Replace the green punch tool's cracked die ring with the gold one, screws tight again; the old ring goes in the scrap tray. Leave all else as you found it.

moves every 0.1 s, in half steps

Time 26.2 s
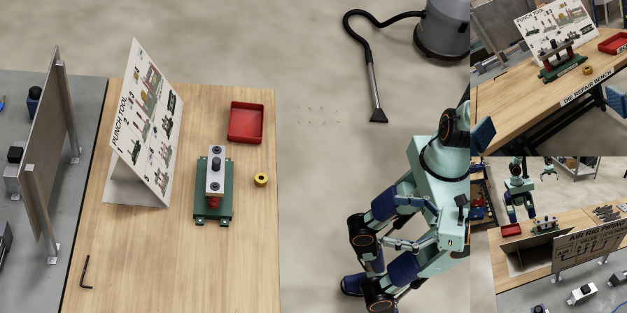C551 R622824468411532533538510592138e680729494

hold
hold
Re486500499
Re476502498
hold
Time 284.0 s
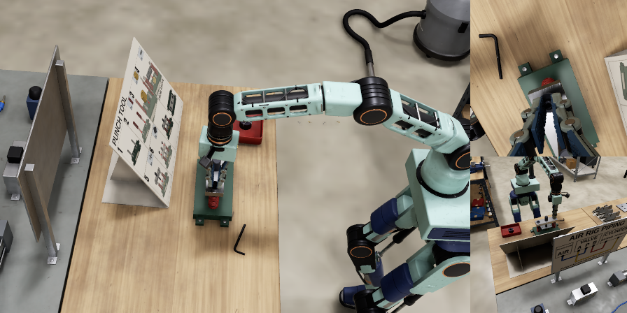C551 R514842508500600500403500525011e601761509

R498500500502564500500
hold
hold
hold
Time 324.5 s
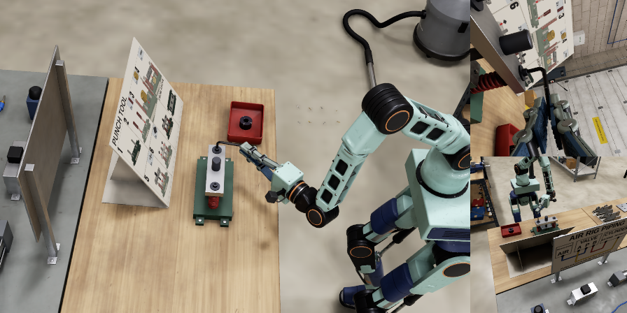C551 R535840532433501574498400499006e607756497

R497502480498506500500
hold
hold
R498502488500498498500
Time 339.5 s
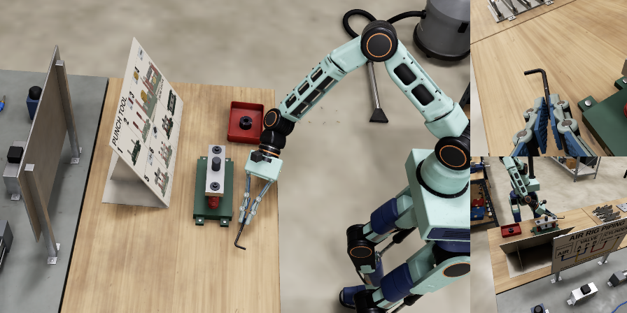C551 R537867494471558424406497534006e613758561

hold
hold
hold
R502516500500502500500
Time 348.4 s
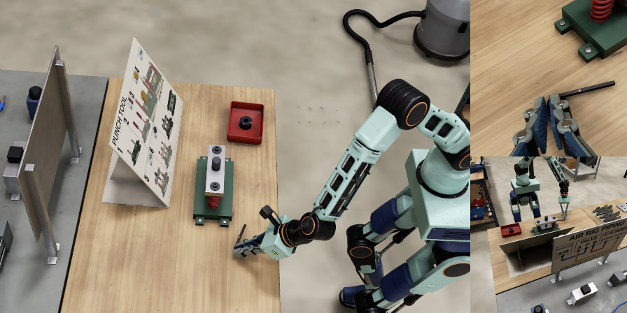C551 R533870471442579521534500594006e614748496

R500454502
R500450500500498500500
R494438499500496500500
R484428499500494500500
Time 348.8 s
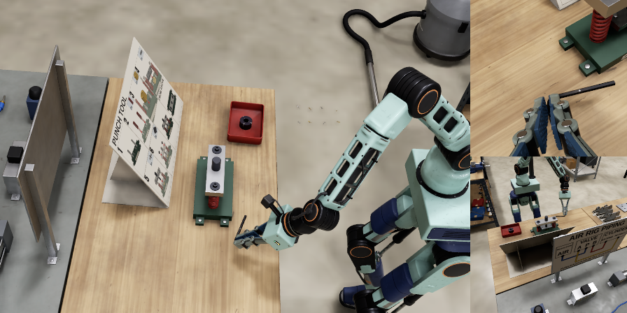C551 R533858471441578520532500595006e619742500

R453438498500490498500
R422458493500488498500
R404480493500488500500
R399488492498486502500
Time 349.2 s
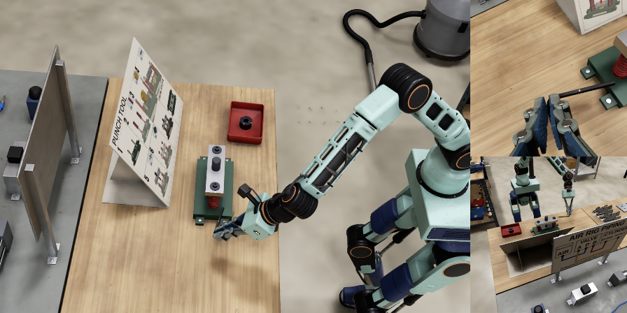C551 R516850470441579515524499597006e616744504

R401494492498486502500
R401498492498486502500
R401500492500486502500
R405500491501488504500
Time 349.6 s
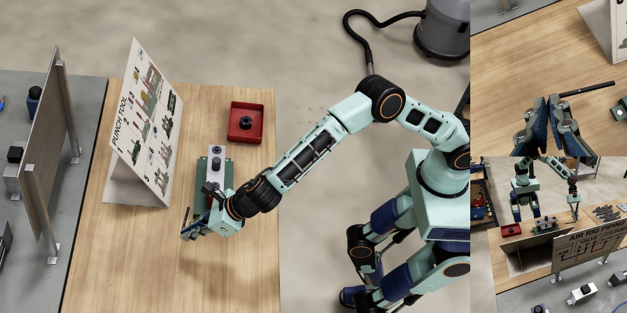C551 R494849469440580509515500599006e605756507

R417500491499490504500
R430500493499492504500
R449500496
R465500496500496502500
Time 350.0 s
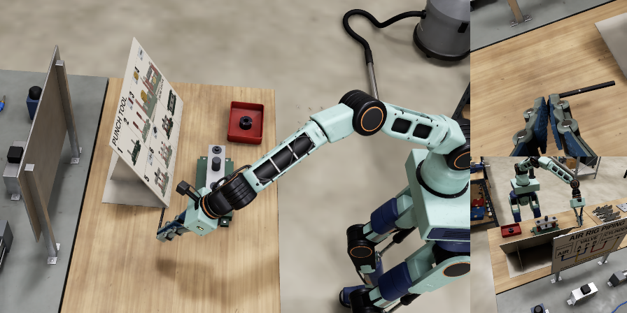C551 R481849468439579506510500599006e597768506

R481500497
hold
hold
hold
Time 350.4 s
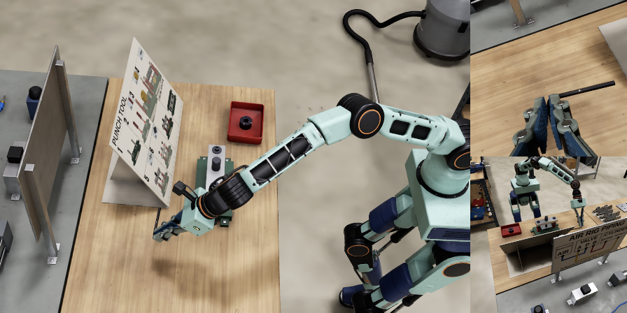C551 R479849468438579506509500600006e596771506

B504502500
B512507500
B524513500
B536520500
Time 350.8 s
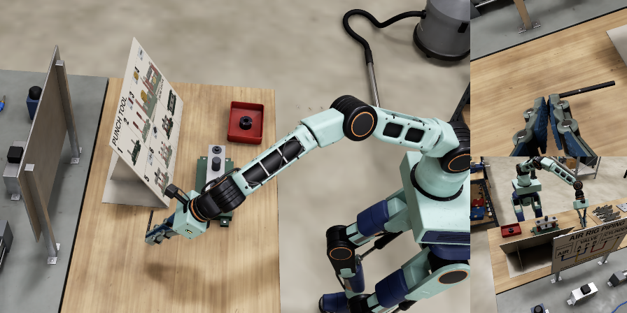C551 R473849464438578505509500600006e591770503

B545525500
B550528500
B553530500
B551529500
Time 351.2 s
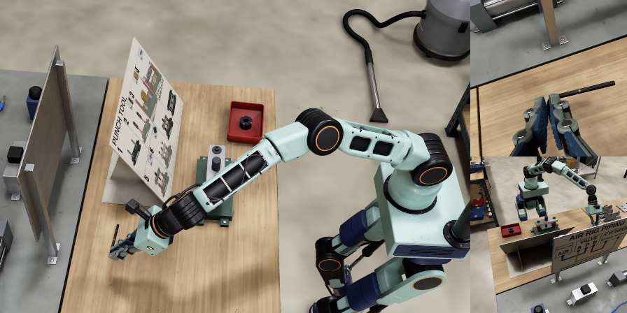C551 R453849453438579506509500600006e570771492

B547526500
B540522500
B530517500
B518510499
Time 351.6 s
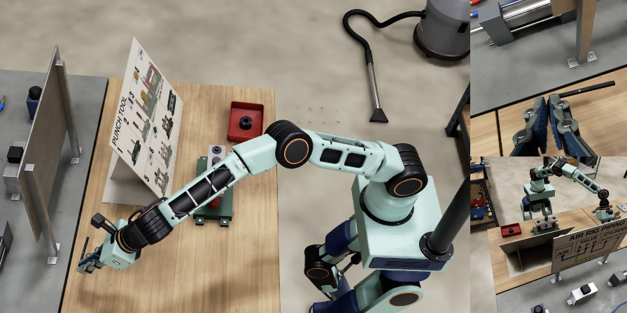C551 R435850443439579506509500600006e552771482

hold
hold
hold
hold
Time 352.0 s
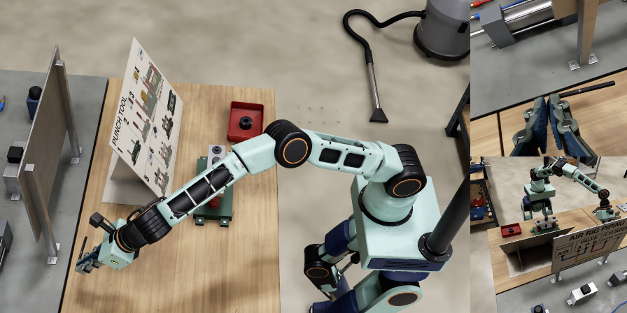C551 R434849443438579506510500600006e550771481

hold
hold
R500522500
R500544500
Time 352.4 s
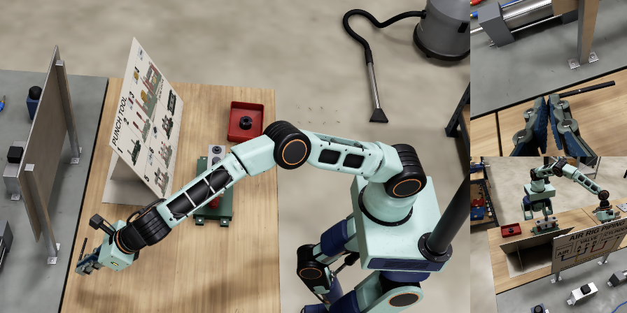C551 R434852443439579506510500600006e550771481

R500560500
R500560502
R502550502
R500536500
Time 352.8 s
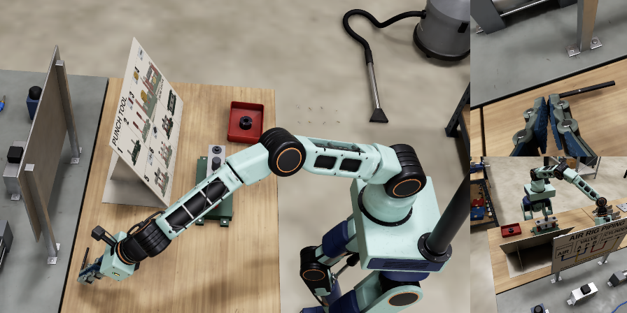C551 R434864443438579506510500600006e548776479

R500518498
R500506500
hold
hold
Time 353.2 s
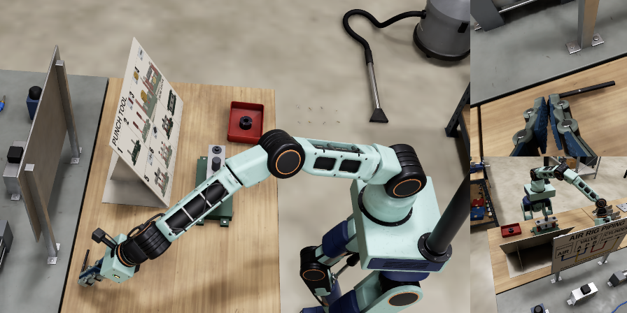C551 R434866443438579506509500600006e548777479

hold
hold
R502500500
R502500502
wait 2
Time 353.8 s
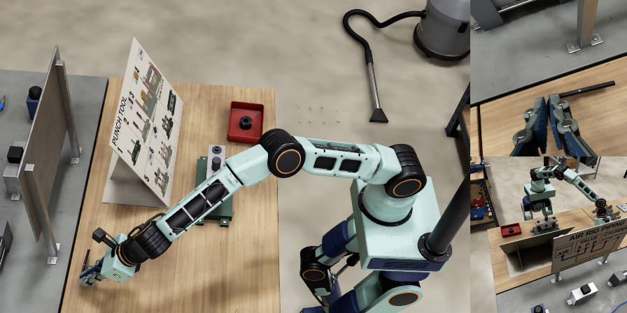C551 R434866443438579506509500600006e548777479

hold
R500512500
R500524500498498498500
R500528500
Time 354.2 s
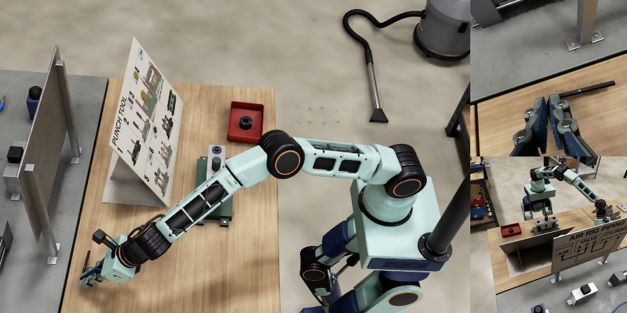C551 R434868443439579505509501600006e547778479

R500520500498498500500
R500516498
R500512500
R500506500
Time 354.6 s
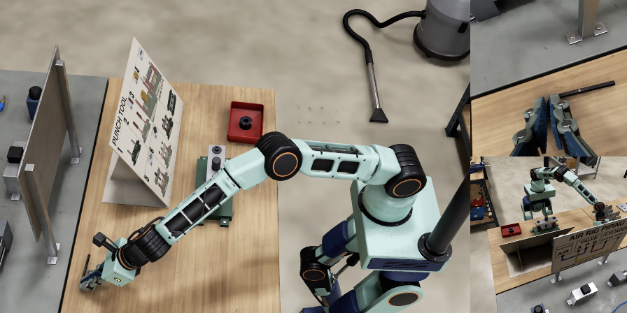C551 R434872443439579504508502600006e547780479

R500502500
hold
hold
R500502500
R500504500
R500506500
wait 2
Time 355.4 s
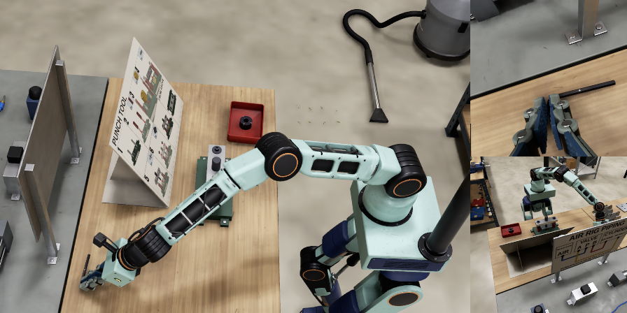C551 R434872443439579504508502600006e547780479

R500506500500500498520
hold
hold
R500506502
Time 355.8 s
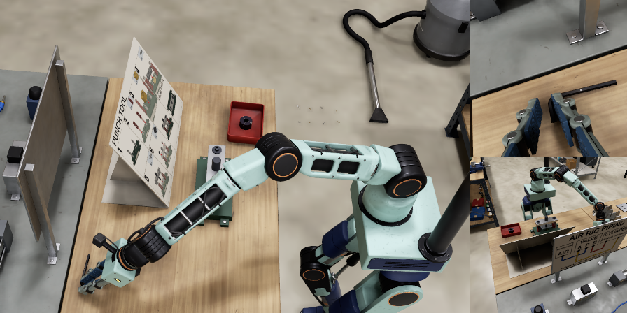C551 R434872443439579503508502600025e547780479

hold
hold
hold
hold
R506484501
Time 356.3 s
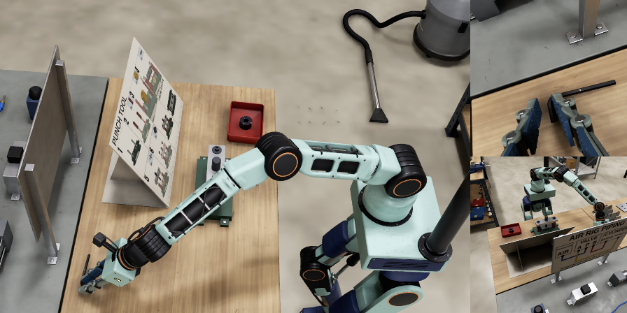C551 R434872443439579503508502600025e547780479

R514458502500500500540
R523428502500500500540
R529414503500500500540
R531420505500500500540
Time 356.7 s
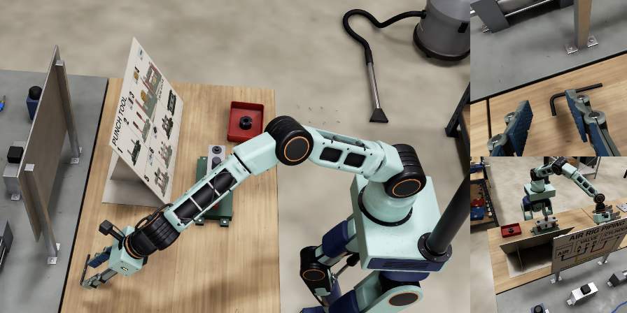C551 R439859443439579503508502600049e551768482

R530432509500502498540
R524448508500502498527
R517464505
R509484503
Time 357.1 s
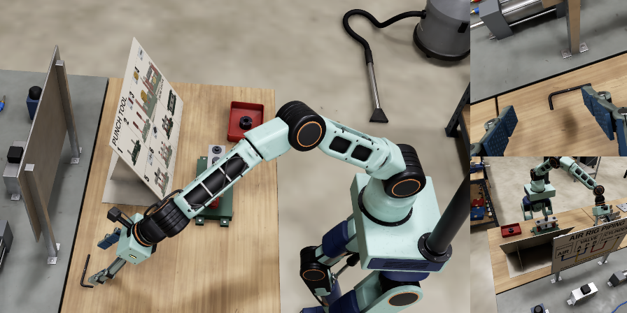C551 R444847445439579503509502600090e557759485

R502496502
hold
R500500500
hold
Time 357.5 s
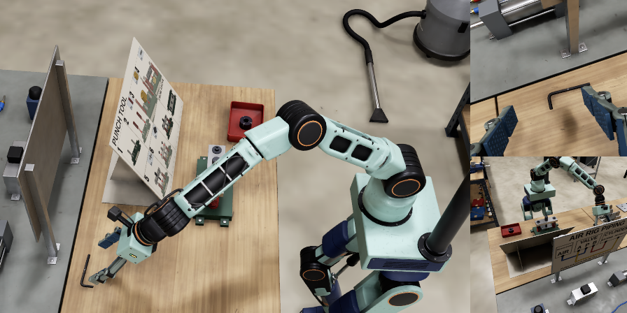C551 R444847445439579504509502600090e557758485

hold
hold
hold
hold
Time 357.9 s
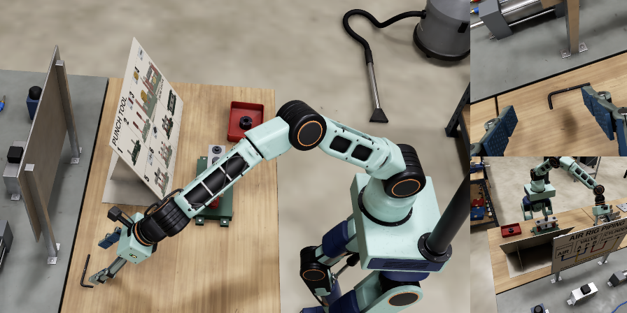C551 R444847445439579504509502600090e557758485

done
